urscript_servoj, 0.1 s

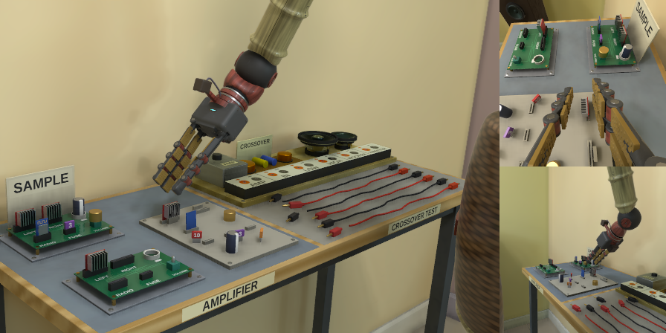R joints 13 44 35 73 74 48 37, 709 49 91, 27 67 -69, 92 -38 0, 31. Torso joints 391. Camera 131 1127 509, 35 -89 -30, -92 -39 6
servoj([0.2253, 0.7750, 0.6094, 1.2776, 1.2893, 0.8461, 0.6494])
rq_move(195)
set_torso([0.391])

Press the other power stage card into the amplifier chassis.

servoj([0.2330, 0.7905, 0.6106, 1.2663, 1.2871, 0.8447, 0.6423])
